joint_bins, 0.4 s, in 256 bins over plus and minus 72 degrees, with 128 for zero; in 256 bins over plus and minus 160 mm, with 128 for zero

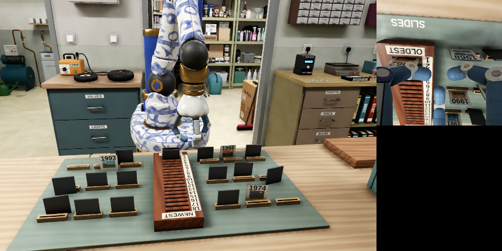R joints -65 10 -57 125 11 48 -62, 398 68 84, 3 0 -100, 47 88 1, 27, tips 0 -21 132, 18 11 133, -18 11 133. Torso joints 509. Base. Camera 1072 -52 414, -92 15 -37, 15 99 2

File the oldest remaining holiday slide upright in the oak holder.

136 128 150 124 125 131 63 48 128 128 128 128 128 128 128 128 128 128 128 128 128
